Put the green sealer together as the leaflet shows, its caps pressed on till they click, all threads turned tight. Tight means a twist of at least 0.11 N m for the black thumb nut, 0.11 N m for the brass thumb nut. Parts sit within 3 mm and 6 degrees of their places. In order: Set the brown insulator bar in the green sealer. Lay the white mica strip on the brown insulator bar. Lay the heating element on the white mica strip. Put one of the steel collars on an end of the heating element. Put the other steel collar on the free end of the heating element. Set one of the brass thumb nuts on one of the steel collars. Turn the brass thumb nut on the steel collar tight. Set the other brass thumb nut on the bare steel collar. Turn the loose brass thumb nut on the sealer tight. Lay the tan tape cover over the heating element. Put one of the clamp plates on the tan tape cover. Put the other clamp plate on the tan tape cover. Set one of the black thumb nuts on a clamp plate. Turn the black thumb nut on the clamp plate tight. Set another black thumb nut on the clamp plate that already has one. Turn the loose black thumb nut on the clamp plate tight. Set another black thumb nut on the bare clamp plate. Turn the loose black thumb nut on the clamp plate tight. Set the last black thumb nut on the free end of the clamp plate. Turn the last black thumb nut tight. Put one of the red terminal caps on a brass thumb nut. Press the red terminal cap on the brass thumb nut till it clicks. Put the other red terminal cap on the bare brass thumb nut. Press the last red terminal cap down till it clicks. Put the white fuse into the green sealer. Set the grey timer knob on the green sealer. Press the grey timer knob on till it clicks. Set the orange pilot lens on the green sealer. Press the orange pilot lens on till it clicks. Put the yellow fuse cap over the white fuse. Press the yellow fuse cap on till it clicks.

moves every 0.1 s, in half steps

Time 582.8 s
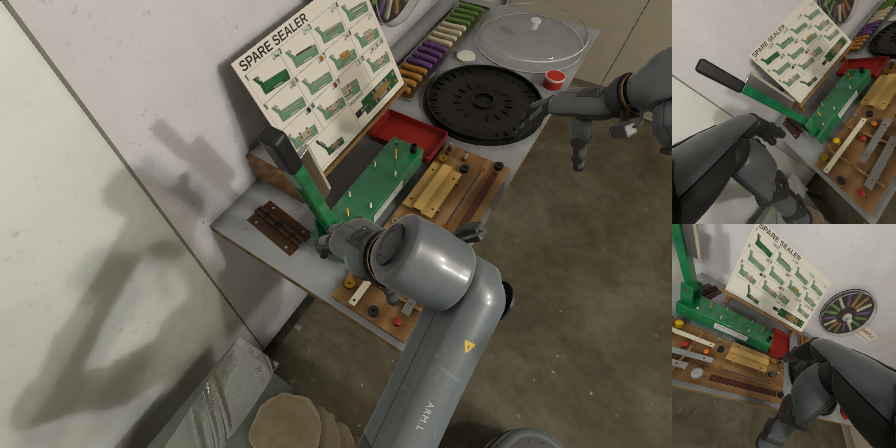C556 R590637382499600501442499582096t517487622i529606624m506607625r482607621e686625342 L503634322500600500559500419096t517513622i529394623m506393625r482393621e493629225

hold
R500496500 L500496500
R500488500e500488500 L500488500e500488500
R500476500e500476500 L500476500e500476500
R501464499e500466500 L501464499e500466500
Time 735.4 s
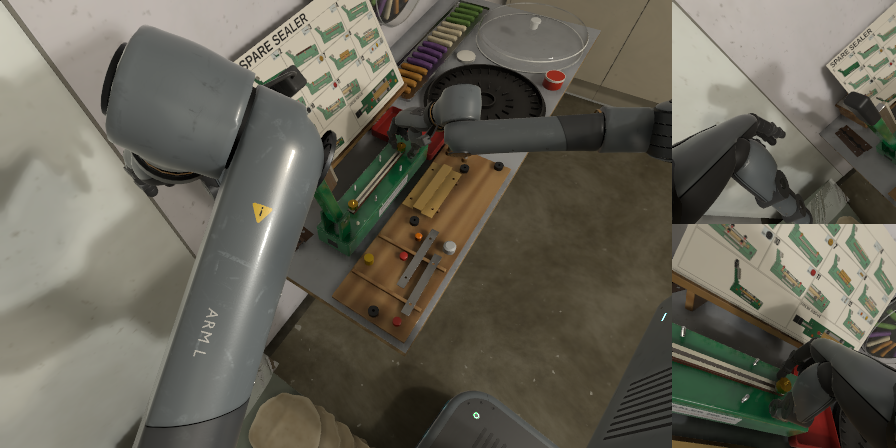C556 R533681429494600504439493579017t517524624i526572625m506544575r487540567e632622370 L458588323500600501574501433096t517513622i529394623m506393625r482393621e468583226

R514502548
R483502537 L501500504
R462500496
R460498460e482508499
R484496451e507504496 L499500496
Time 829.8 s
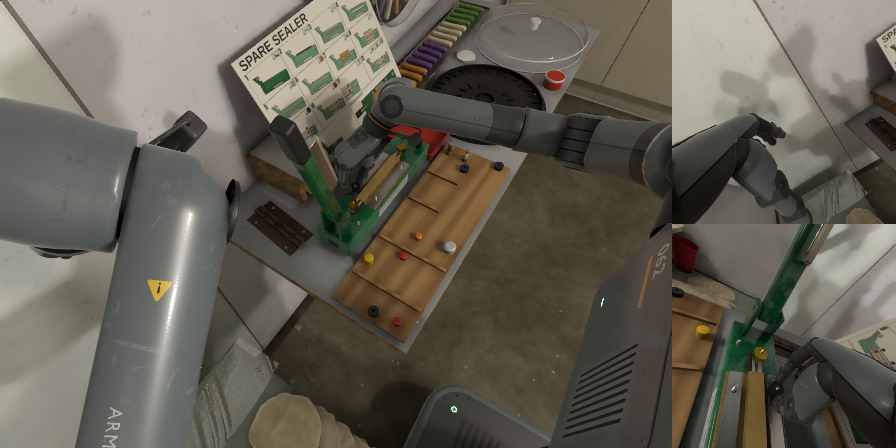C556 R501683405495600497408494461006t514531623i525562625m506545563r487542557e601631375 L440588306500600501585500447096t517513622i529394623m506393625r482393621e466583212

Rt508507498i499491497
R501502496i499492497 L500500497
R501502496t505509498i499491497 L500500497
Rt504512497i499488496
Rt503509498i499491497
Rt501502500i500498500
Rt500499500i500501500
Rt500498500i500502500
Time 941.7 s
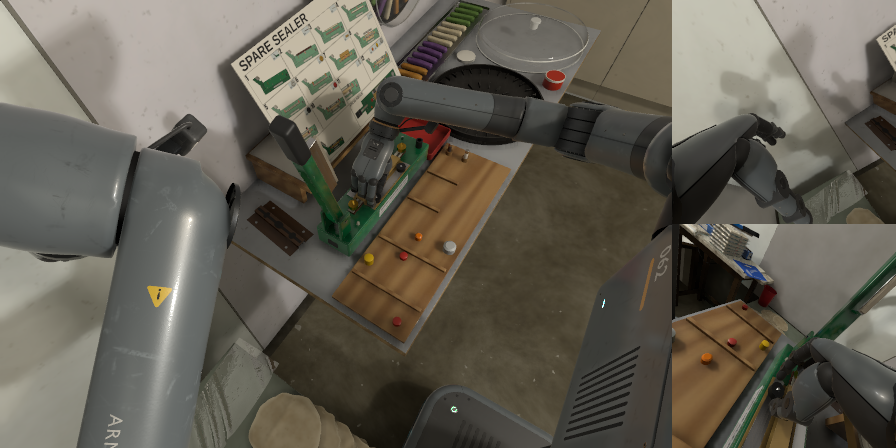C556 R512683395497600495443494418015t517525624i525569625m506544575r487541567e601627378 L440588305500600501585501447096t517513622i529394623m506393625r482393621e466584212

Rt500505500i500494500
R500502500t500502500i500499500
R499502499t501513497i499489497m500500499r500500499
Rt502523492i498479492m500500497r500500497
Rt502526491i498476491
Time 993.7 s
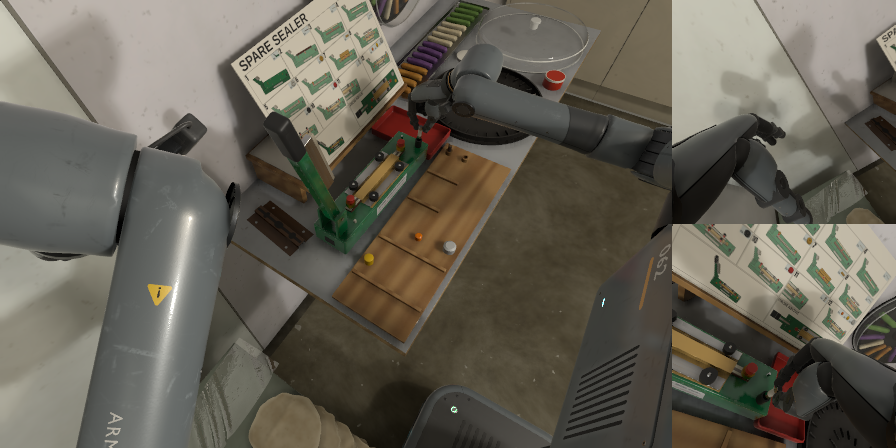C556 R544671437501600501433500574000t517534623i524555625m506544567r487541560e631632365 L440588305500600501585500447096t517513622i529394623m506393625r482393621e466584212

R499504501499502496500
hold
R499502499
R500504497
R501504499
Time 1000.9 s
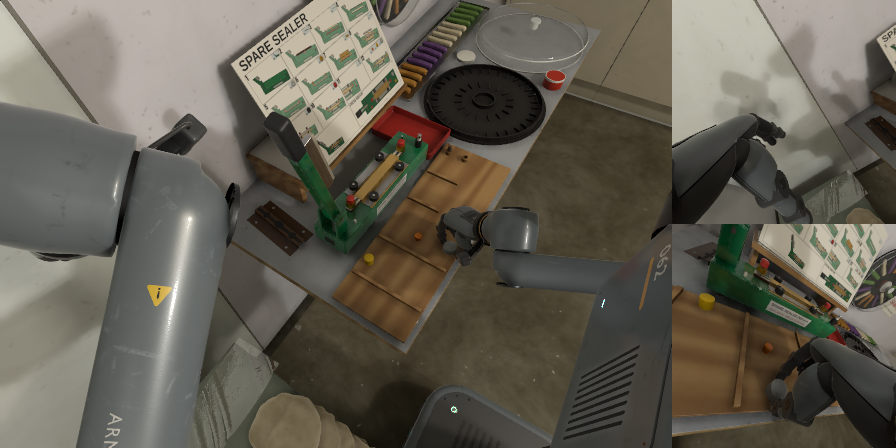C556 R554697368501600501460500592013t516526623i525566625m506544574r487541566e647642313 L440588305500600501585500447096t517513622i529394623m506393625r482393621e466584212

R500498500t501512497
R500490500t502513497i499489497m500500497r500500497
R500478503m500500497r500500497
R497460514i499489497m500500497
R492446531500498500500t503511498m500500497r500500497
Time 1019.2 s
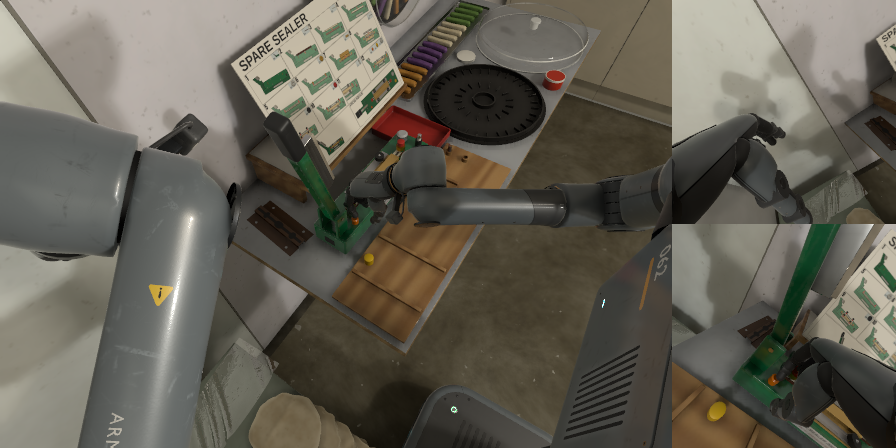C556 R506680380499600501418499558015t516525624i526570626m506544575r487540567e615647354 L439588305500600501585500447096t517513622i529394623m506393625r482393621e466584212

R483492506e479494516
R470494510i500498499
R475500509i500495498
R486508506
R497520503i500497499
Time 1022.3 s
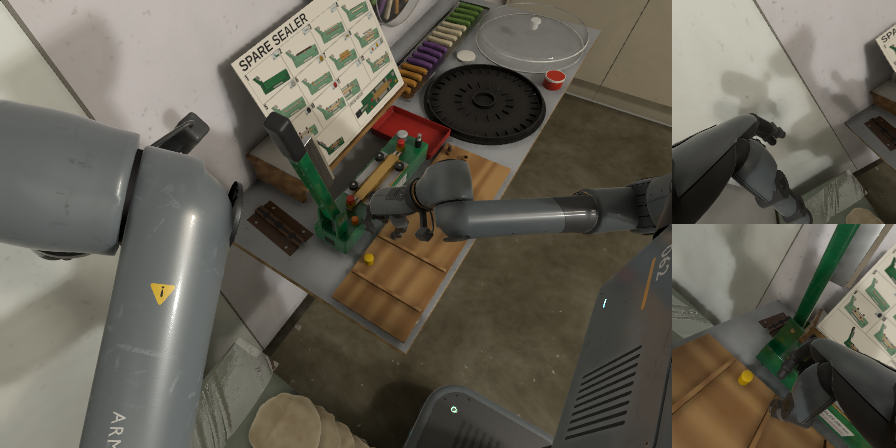C556 R516685370500600501412500548017t517524623i526570625m506544574r487540566e626645350 L440588305500600501585501447096t517513622i529394623m506393625r482393621e466584212

R459542459
R458530477499496499500 L496502501
R473516490
R492506497
hold
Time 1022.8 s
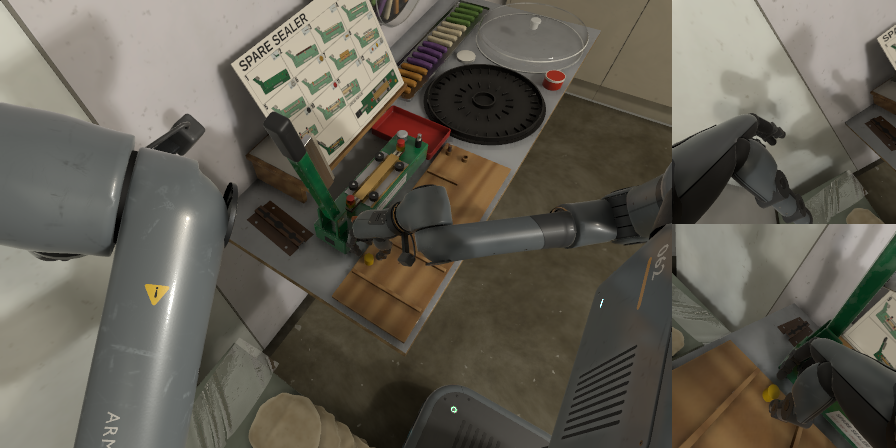C556 R508692363501600501410501545016t517524623i526569625m506544575r487540566e619649348 L439588305500600501585500447096t517513622i529394623m506393625r482393621e466584212

R500498500
hold
hold
hold
hold
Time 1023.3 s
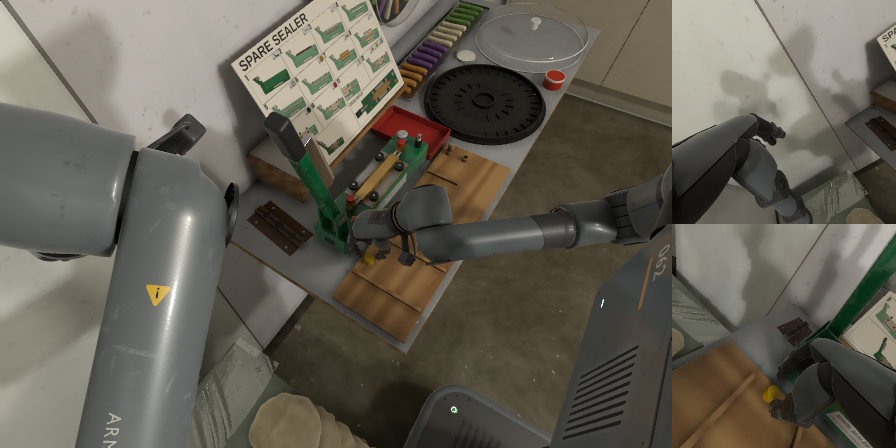C556 R507692363501600501410501545016t517524623i526569625m506544575r487540566e619649348 L439588305500600501585500447096t517513622i529394623m506393625r482393621e466584212

hold
R501508499501500501500
R500516500
R500518500
R500518500
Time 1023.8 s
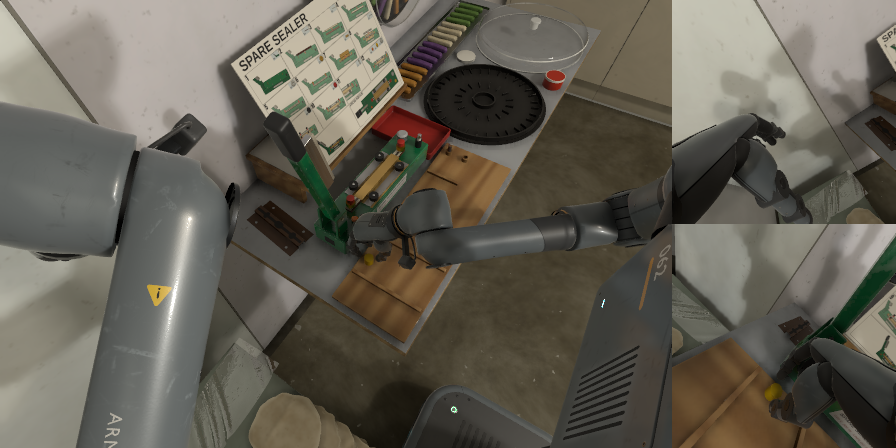C556 R508695363501600501411500545016t517524623i526569625m506544575r487540566e619649348 L439588305500600501585500447096t517513622i529394623m506393625r482393621e466584212

R500514500
R500508500t500502500i500499500
R500504500t500504500i500496500
hold
Rt500504500i500496500
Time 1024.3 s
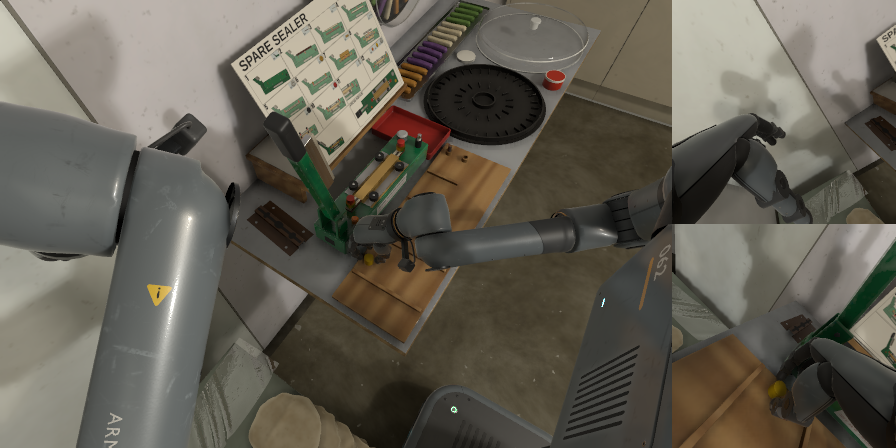C556 R508697363500600501410500545012t517527623i525566625m506544575r487540566e619649347 L439588305500600501585500447096t517513622i529394623m506393625r482393621e466584212

Rt500503500i500496500
Rt500503500i500496500
Rt500503500i500496500
Rt499500500i500499500
Rt500504499i500496499m500500499r500500499
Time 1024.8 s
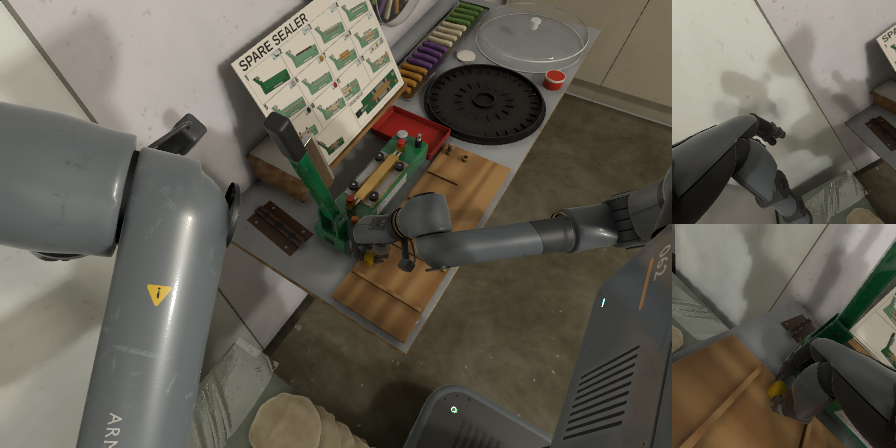C556 R508697363500600501410500545008t517529624i525563625m506544575r487540566e619649347 L439588305500600501585500447096t517513622i529394623m506393625r482393621e466584212

R501498499t501509497i500492497m500500497r500500497
R501492499t501511497i499490496
R501482501m500500497r500500497e503494508
R504466510499502501500t502510498i499490497m500500497r500500497e506492514
R510454521499506501500m500500497e509492514
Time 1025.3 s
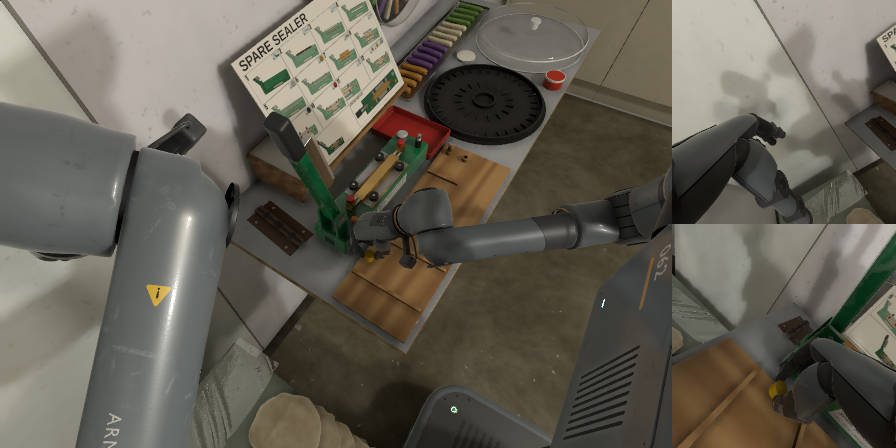C556 R508693364500600501411499545005t516531623i525561624m506544571r487540562e620648349 L439588305500600501585500447096t517513622i529394623m506393625r482393621e466584212

R523452545500514500500m500500497r500500497e514490514
R533454569501518499500
R538460581500520500500m500500497r500500497
R541468586500520500500
R543474588500520500500
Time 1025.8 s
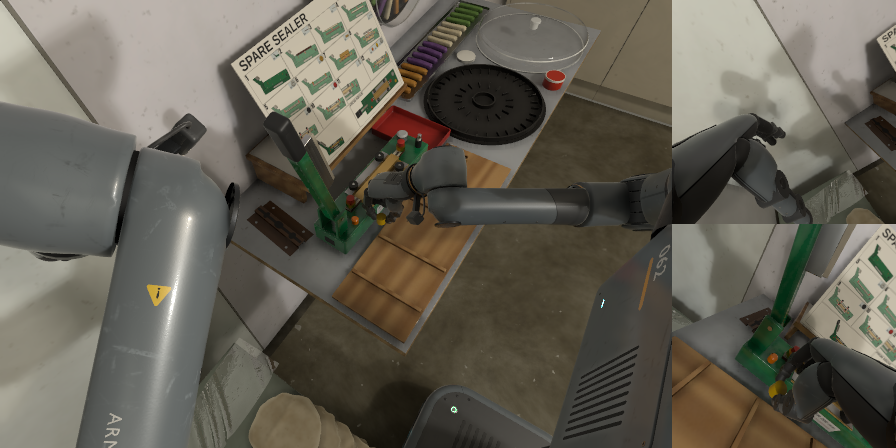C556 R517681382500600501419499559005t516531623i525562624m506544566r487540558e625644353 L440588305500600501585501447096t517513622i529394623m506393625r482393621e466584212

R543476588500518500500m500500497r500501499
R541478586501516499500
R543480588501514499500
R543482588500512500500m500501499r500501499
R543484588500510500500
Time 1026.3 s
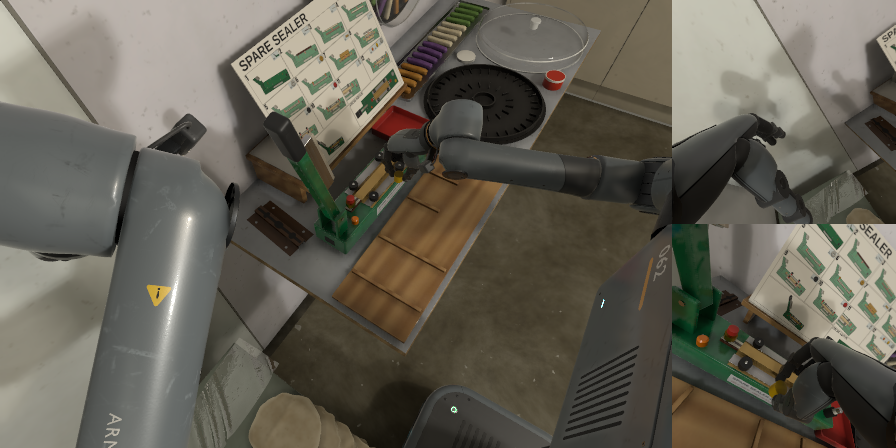C556 R529675406500600501429499570005t516531623i525562624m506545563r487541557e630639357 L439588305500600501585500447096t517513622i529394623m506393625r482393621e466584212

R544486589501510499500
R544486589501508499500
R541488586e509472525
R537492579500504500500
R531494565
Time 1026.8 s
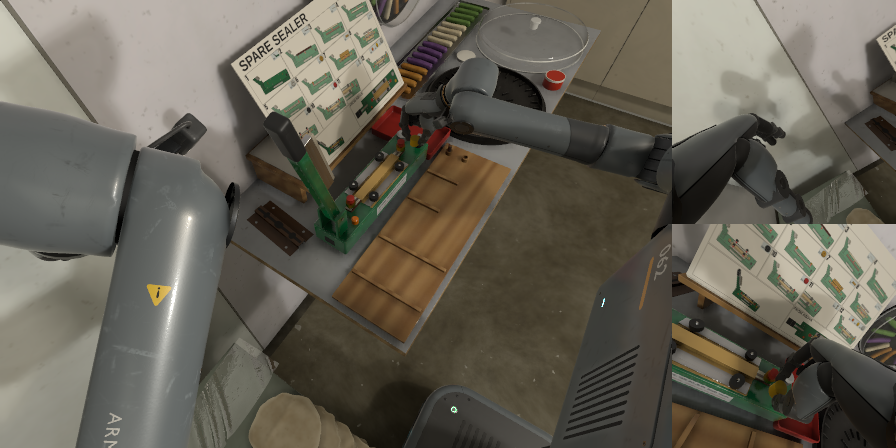C556 R540672430500600500433500574006t516531623i525562624m506545563r487542557e632633363 L440588305500600501585501447096t517513622i529394623m506393625r482393621e466584212

R523498548
R513500527
R506500511
R503502503
hold
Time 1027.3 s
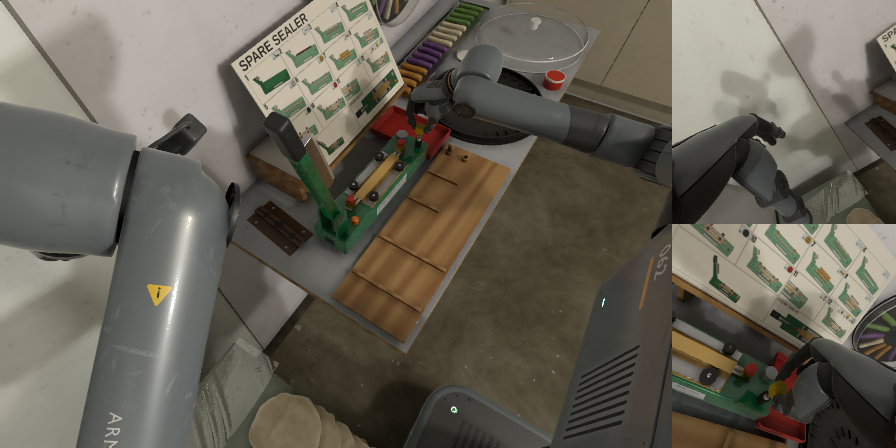C556 R544672437500600501433500575006t516531623i525562624m506545563r487542557e631631365 L439588305500600501585500447096t517513622i529394623m506393625r482393621e466584212

hold
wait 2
R501502499
R500506497
R500512497
R500516500t503510497r500501500
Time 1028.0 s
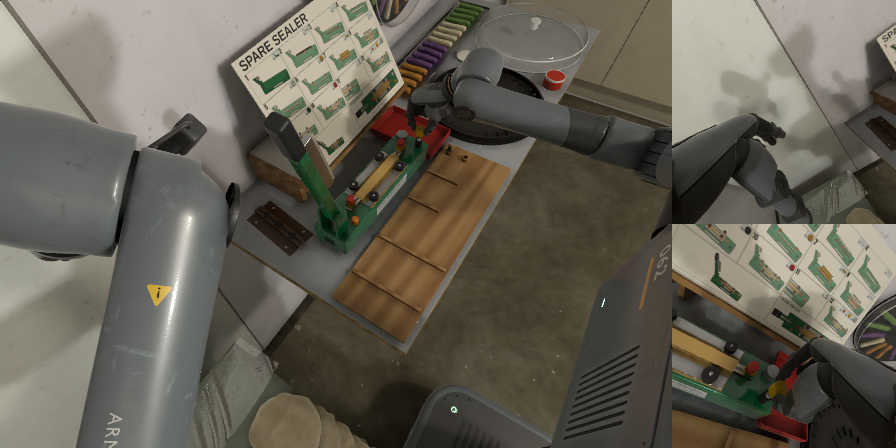C556 R544673437500600501433500575006t516531623i525562624m506545563r487542557e632632364 L439588305500600501585501447096t517513622i529394623m506393625r482393621e466584212

R500516500
R500516500
R500514500
R500508500t502507498i499492497
Rt501502499i500497499
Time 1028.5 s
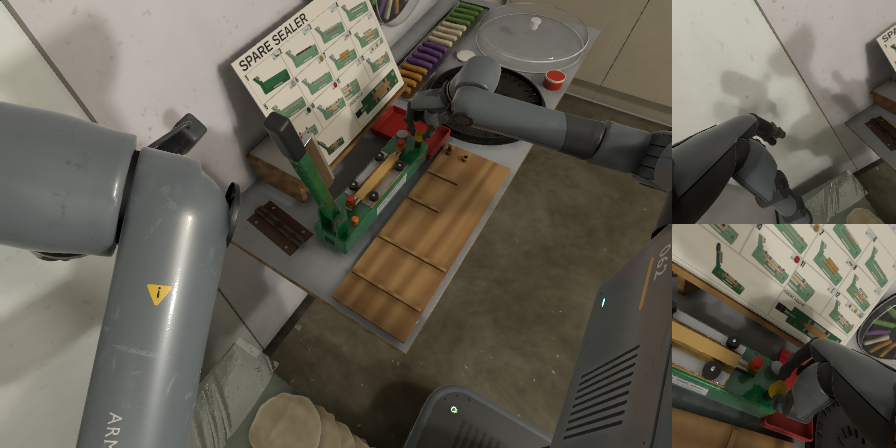C556 R544677437500600501434500575006t517531623i525562625m506545563r486543557e631633364 L439588305500600501585500447096t517513622i529394623m506393625r482393621e466584212

Rt500499500i500501500
Rt500499500i500502500
Rt500499500i500502500
Rt500498500i500502500
Rt500496500i500504500
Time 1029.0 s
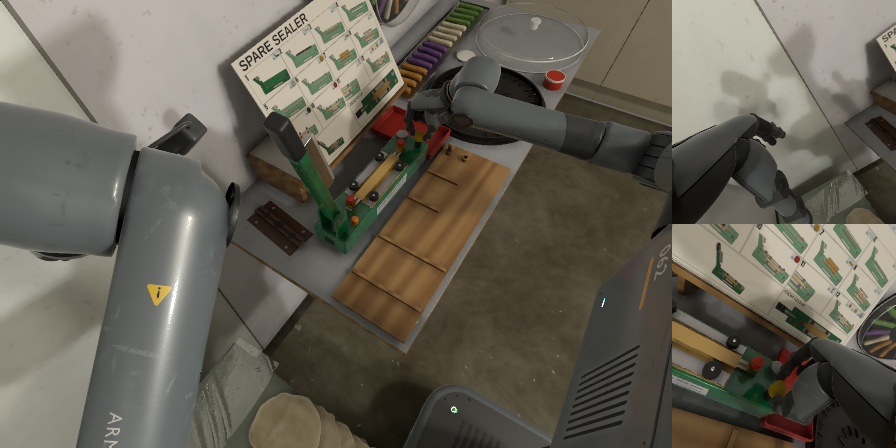C556 R544677437500600501433500575009t517529623i525564625m506545563r486543557e631633363 L439588305500600501585500447096t517513622i529394623m506393625r482393621e466584212

Rt500496500m500499502r500499501
Rm500499505r500499505
R501496499t500498500m500500506r500497507
R501480499i500501500m500500506r500498507
R504464499m500500506r500499505
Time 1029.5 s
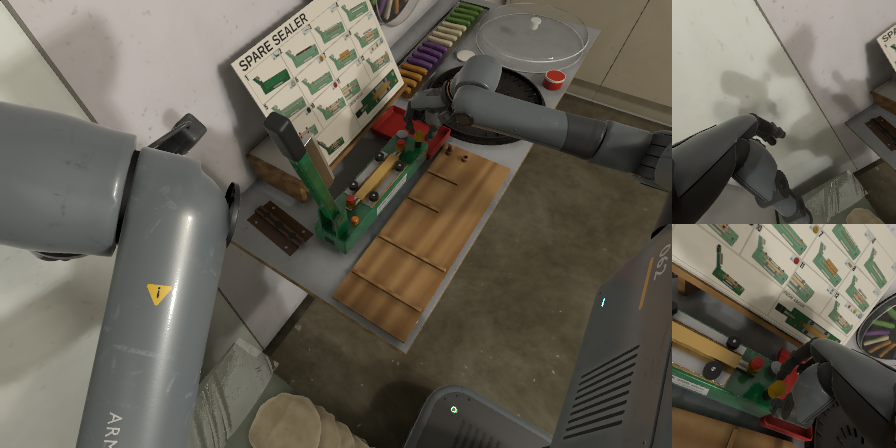C556 R544676437500600501433500575015t517525623i525568625m506545569r487540563e631633364 L439588305500600501585500447096t517513622i529394623m506393625r482393621e466584212

R516470490m500499505r500500503
R527488482m500499504
R524500484m500500502r500500501
R513504493
R504506499
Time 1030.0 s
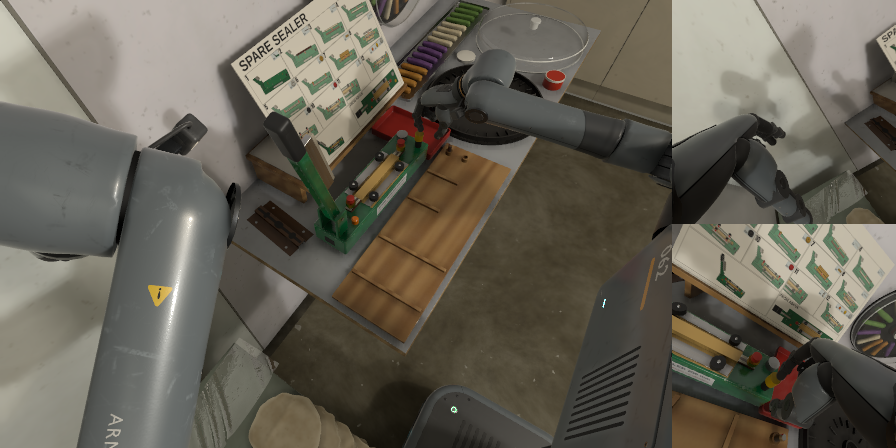C556 R549672434500600501433499575015t517525623i525569625m506544575r487540566e636631361 L440588305500600501585501447096t517513622i529394623m506393625r482393621e466584212

R500510500
R500514500
R500518500
R501526499
R503532497i500502501
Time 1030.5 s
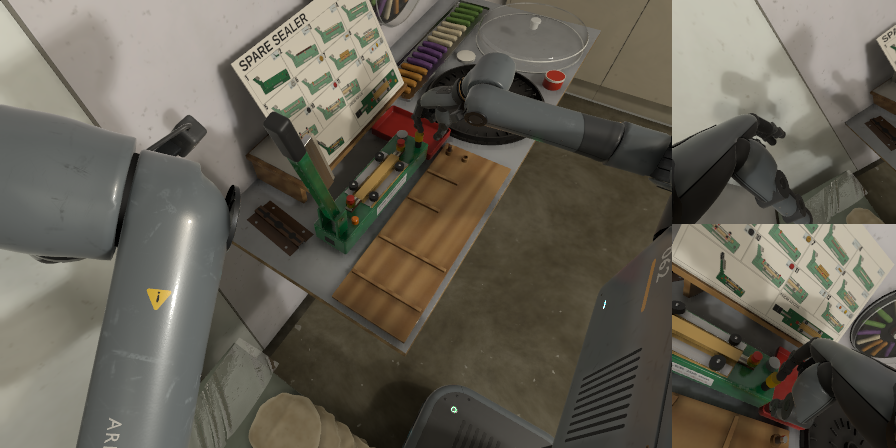C556 R548673434499600502434498575014t517525623i525567624m506544575r487540566e636632361 L440588305500600501585501447096t517513622i529394623m506393625r482393621e466584212

R503536497i500503502
R503540497i500504502
Ri501506503
R504536496i501507503
R504520496i501508503
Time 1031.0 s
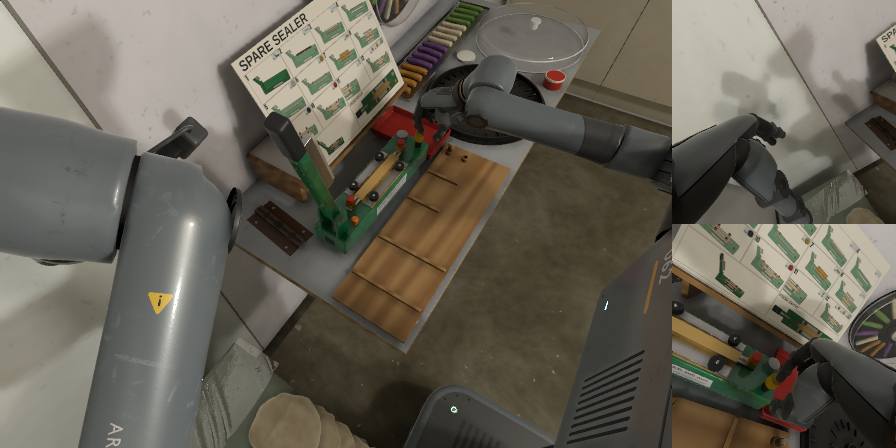C556 R548674434497600504434496575013t517525623i525565624m506544575r487540566e636633360 L440588304500600501585501447096t517513622i529394623m506393625r482393621e466584212

R503506497i501509502
R501496499
R496490501
R483490511
R473494518i500497499
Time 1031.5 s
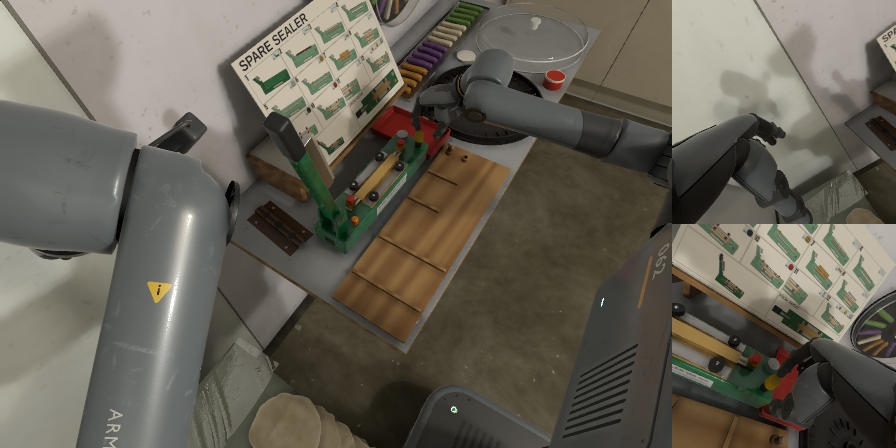C556 R547672435500600501434500575018t517525623i526574626m506544575r487540566e635632362 L439588305500600501585500447096t517513622i529394623m506393625r482393621e466584212

R476500516i500496499
R489508509i500496499
R496524504
R500536500t500501501i500497500
R501524499t500503500i500495500
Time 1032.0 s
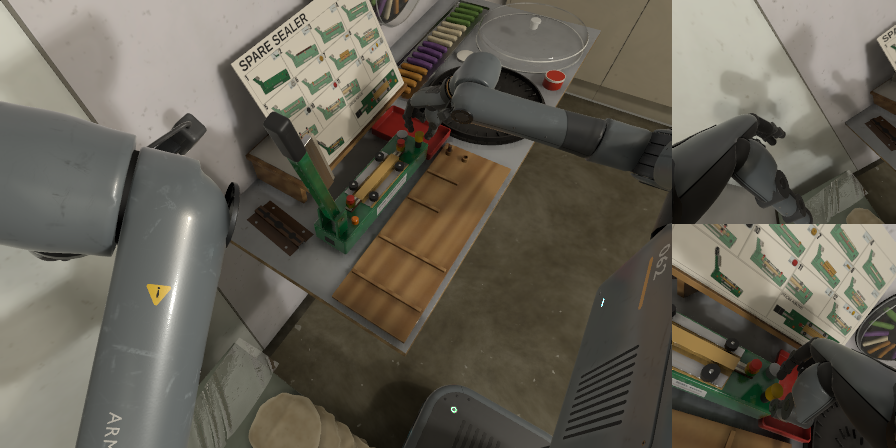C556 R544676437500600501433500575015t517524623i526569625m506544575r487540566e631633364 L439588305500600501585500447096t517513622i529394623m506393625r482393621e466584212

R501508499t500504500
Rt500505500i500495500 L500500500
Ri500495500
Rt500503500i500495500
Rt500504500i500499500
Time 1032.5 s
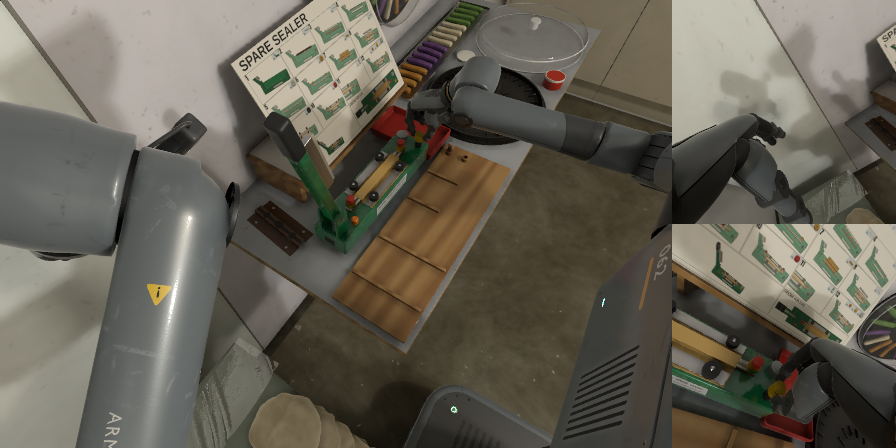C556 R544677437500600501433500575007t517529624i525563625m506544575r487540566e631633363 L439588305500600501585500447096t517513622i529394623m506393625r482393621e466584212

R500496500t500504499i500496498
R500494500t501509497i499490496m500500498r500500498
Rt501513496i499485495m500500497r500500497
Rt502514496i499485495
Rt502514496i499485495m500500497r500500497
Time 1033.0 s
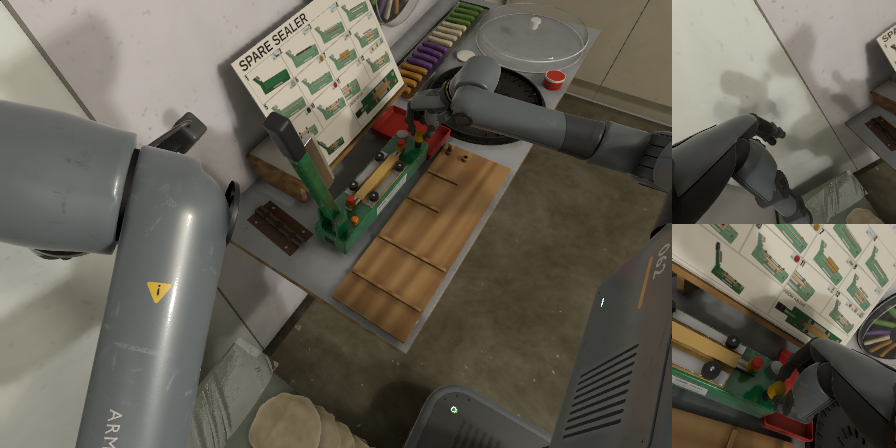C556 R544677437500600501433500575005t516531623i525561625m506544572r487540564e631633363 L439588306500600501585500447096t517513622i529394623m506393625r482393621e466584212

Rm500500497r500500497
Rt502511497i499489496m500500498r500500498
Rt501504499i500496499m500500501r500500501
Rt500499500i500501500m500500502r500500502
Rt500499500i500501500
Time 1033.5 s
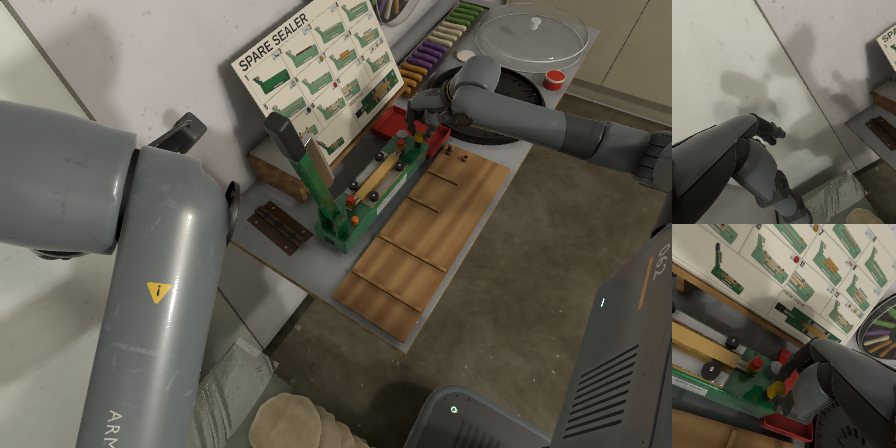C556 R544677437500600501433500575007t516529624i525562625m506544571r487540563e631633363 L439588306500600501585500447096t517513622i529394623m506393625r482393621e466584212

R501494499t500498500i500502500
R501486499t500498500i500502500
R501476499t500499500
R501458499t501494500i501507500m500500501r500500501
R504440496t501488500i501512500m500500502r500500502
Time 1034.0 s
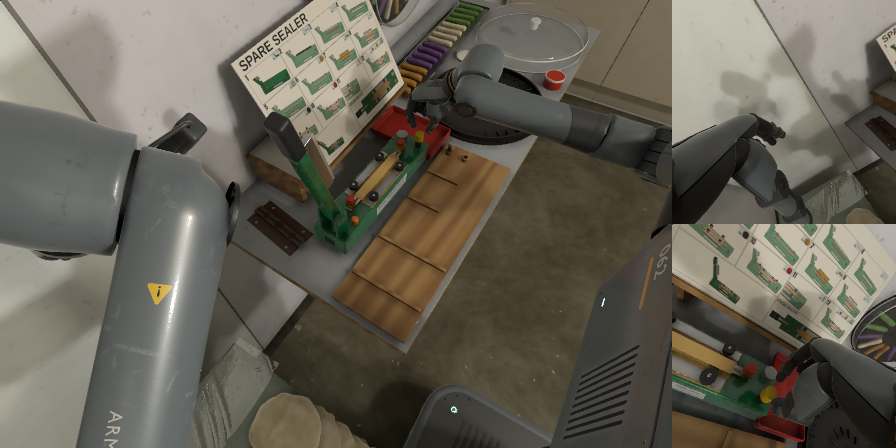C556 R544669437500600501433499575014t516525624i525567625m506544572r487540564e632631365 L440588305500600501585500447096t517513622i529394623m506393625r482393621e466584212

R511426491t501483500i502516500m500500503r500500503
R521422484t500482500i502518500
R531428477t500481500i502518500
R538440470t500481500i502518500
R535458473t500482499i502517499
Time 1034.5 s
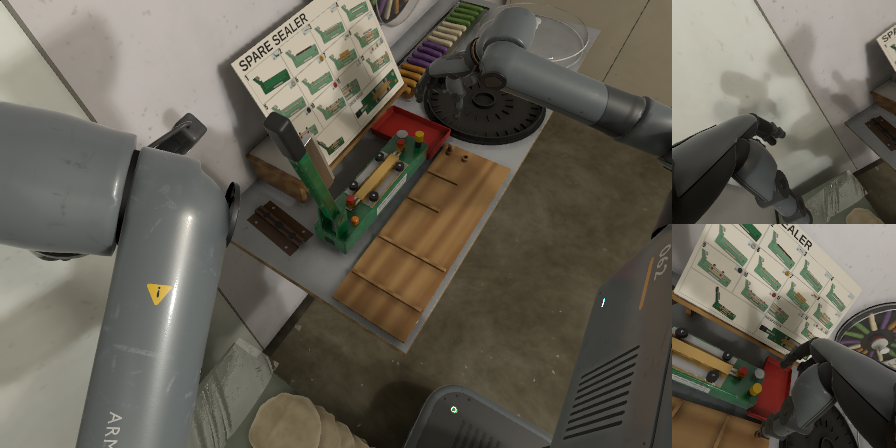C556 R552650431500600501434499575056t517497624i528595625m506544575r487540566e639626364 L440588305500600501585500447096t517513622i529394623m506393625r482393621e466584212

R528476480t500487498i501513498
R516490490e516492493
Re508494500
hold
hold
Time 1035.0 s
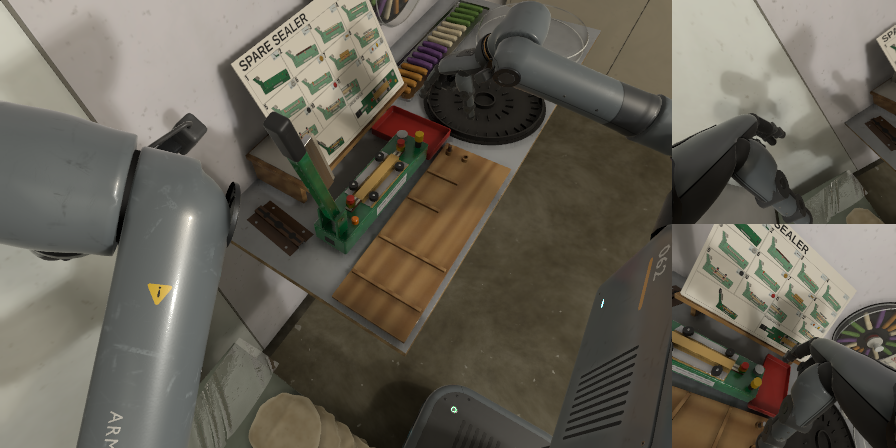C556 R554648429500600501433499575071t517487622i529605624m506544575r487540566e643625362 L439588305500600501585500447096t517513622i529394623m506393625r482393621e466584212

hold
hold
hold
hold
hold
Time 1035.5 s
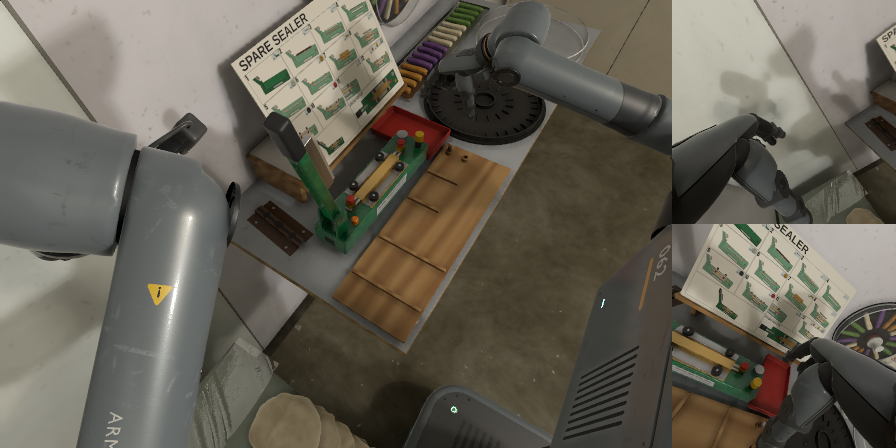C556 R554648429500600501433499575071t517487622i529605624m506544575r487540566e642625362 L440588305500600501585501447096t517513622i529394623m506393625r482393621e466584212

hold
hold
hold
hold
hold
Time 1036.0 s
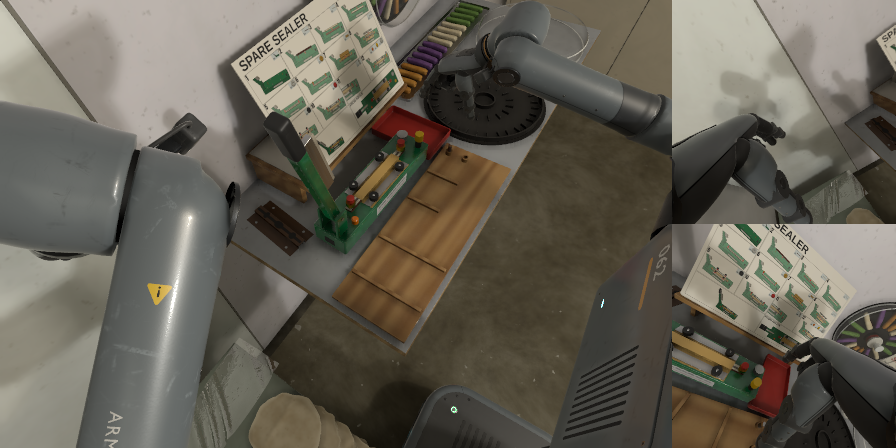C556 R554648429500600501433499575071t517487622i529605624m506544575r487540566e642625362 L440588305500600501585500447096t517513622i529394623m506393625r482393621e466584212

done
